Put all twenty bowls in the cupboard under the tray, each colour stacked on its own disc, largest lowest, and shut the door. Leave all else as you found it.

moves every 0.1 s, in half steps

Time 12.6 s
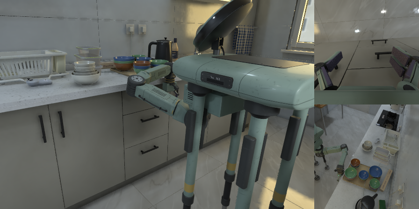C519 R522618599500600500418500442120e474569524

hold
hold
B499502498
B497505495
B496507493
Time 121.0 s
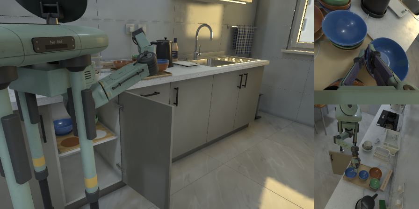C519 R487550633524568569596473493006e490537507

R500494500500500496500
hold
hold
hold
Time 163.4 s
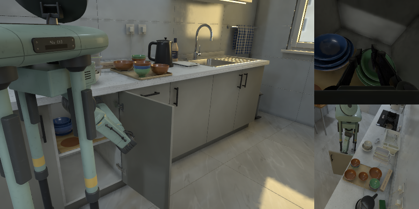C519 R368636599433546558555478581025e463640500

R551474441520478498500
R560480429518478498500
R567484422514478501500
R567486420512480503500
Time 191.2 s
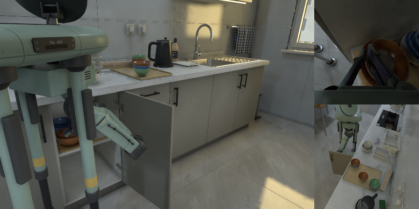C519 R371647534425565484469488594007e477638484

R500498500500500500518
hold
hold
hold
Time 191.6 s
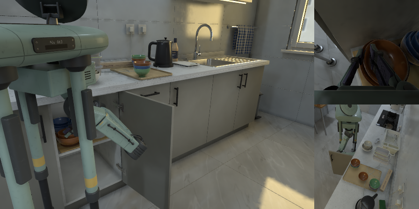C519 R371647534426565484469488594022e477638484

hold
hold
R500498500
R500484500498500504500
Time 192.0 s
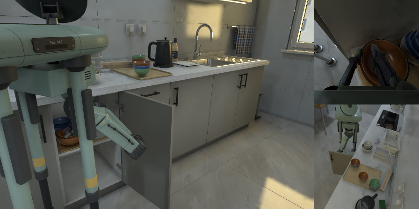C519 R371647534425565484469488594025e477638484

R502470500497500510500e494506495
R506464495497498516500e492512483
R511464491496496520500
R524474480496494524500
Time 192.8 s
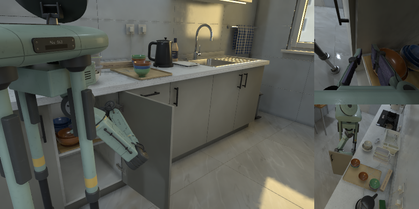C519 R386633524414544473463484591025e479640468

R578450451501488494500
R577440457503492490500
R573434466503498490500
R572426476503500492500
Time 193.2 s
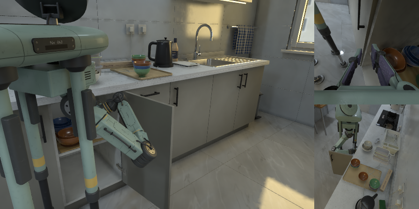C519 R403620515418550472459484590025e488633462

R571422484503502494500
R570420494501504494500
R566420500502506496500
R565414506502508498500
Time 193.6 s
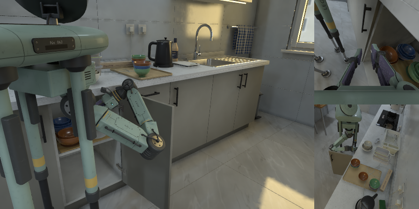C519 R417602514419554477463483591025e498621460

R563414513500510498505
R562414521500512498500
R561414527500514500500
R557416537500518500500
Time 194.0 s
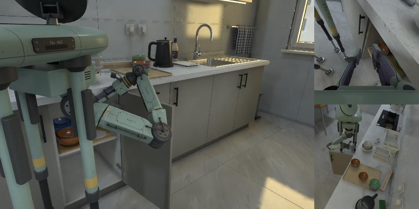C519 R431584519418555486472483594030e505608461

R552420546502520500500
R551422558502524500500e523434510
R550428566502526502500e519434510
R547436574502526502500
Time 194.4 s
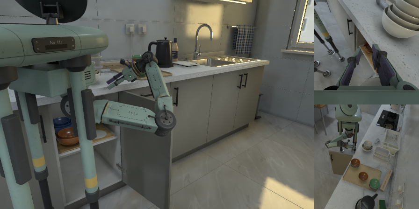C519 R442568531416555501489481598030e510594463

R547440580502528502500
R547444582504528502500
R547446584504528500500
R548450586504528500500
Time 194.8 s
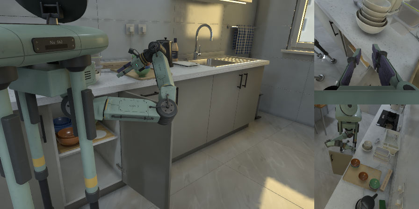C519 R451557547418554516506480598030e511583469

R546454588506528499500
R546456590506528499500
R546456592504528500500e498448526
R548458592504528500500
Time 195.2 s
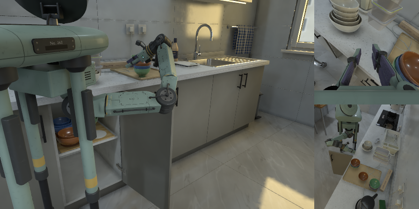C519 R462547568423554535527477594030e511572476

R548462590506528499500
R544466589506526499500
R541472583504522500500
R534478569504518500500
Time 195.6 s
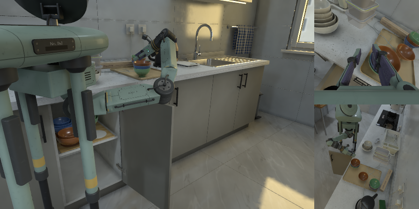C519 R472540586430552549541474587030e509564484

R525484552504514498500
R517488535502510498500
R510492521502508500500
R505498510
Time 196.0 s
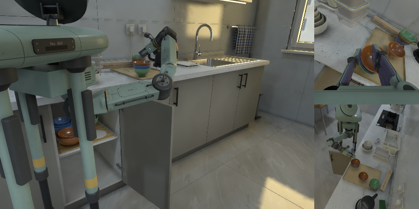C519 R475537592434552554547473584030e507560487

R500500504
R500500502
hold
hold
R490508503
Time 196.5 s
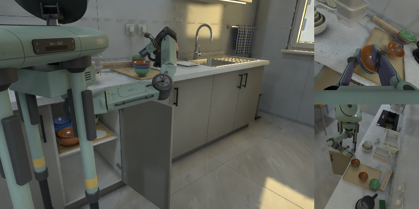C519 R475537593434552554547472584030e507560488

R479516508
R473526510
R473534510
R479536508
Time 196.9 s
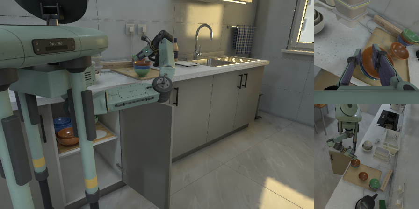C519 R470543594434552554547472584030e507563488

R484534505
R490528505
R494526503
R496516500
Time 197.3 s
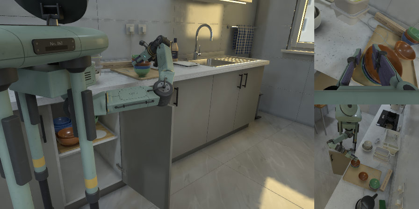C519 R467549595434552554547472584030e508568487

hold
hold
R502500500500500500470
hold
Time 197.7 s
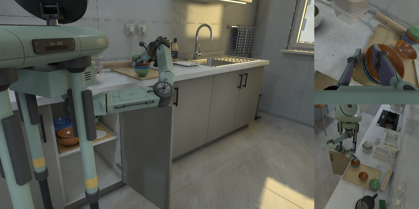C519 R467550595434552554547472584029e508568487

hold
hold
hold
hold
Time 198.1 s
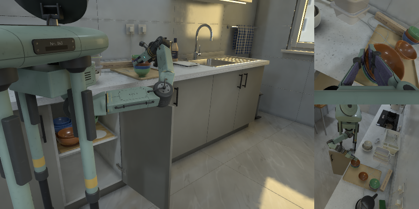C519 R467550595434552554547472584009e508568487

hold
hold
R498498500
R498496500504500496500
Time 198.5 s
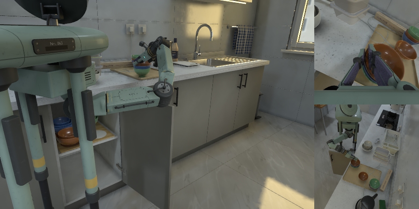C519 R467550596434552554547472584008e508568487

R500490500505500494500
R500480498506500495500
R500472498504500498500
R500480500
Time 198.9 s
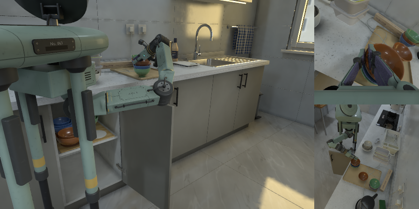C519 R467546595435552556546468583008e508566487

R500492500
hold
hold
R502482496
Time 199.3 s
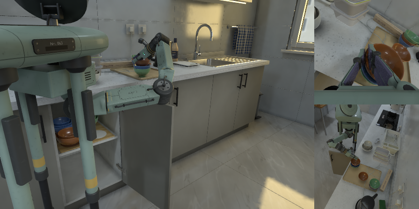C519 R467545595435552556546468583008e508566487

R501464490500496500500
R500458476500492498500
R499466462500490498500
R501480442498486498500
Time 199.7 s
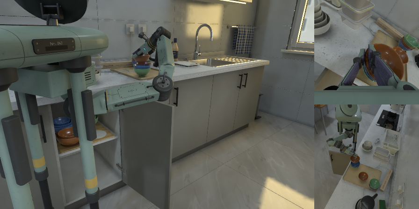C519 R467537589433553552541468586008e507561487

R499490424496480500500
R498500406496474498500
R497508394496472498500
R496520390496472496500
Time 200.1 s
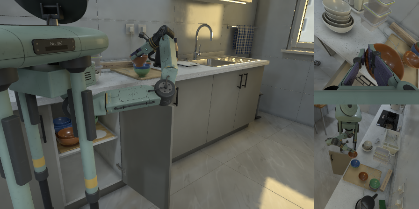C519 R467538568425555537525471592008e510564480

R494530390496472496500
R493540396496476496500e511538447
R491548398496478496500
R489556401496480496500
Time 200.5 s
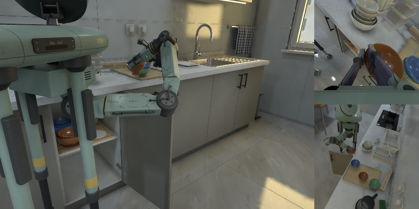C519 R465547546422558523508473596008e512573468

R488562405496482498500
R486566409498484498500
R484570411500486498500
R481572417500490500500e484566431
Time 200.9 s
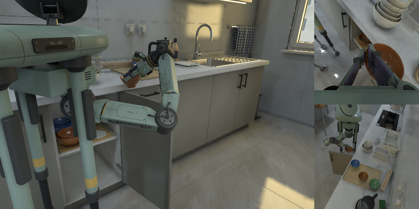C519 R462560529421559516499473596008e511588456

R479576420500492500500e480552409
R475578422500492502500e470562414
R470578430502494504500e462574427
R464584437505494508500e451572420
